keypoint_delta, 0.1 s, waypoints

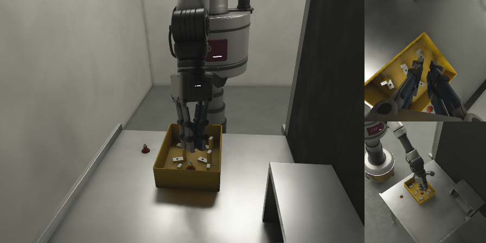R 5 342 499, -3 93 -36, -88 -20 -43, 16. Camera 433, -3 50 87, 100 6 0

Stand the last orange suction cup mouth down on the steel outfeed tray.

R500527500500501501500501502
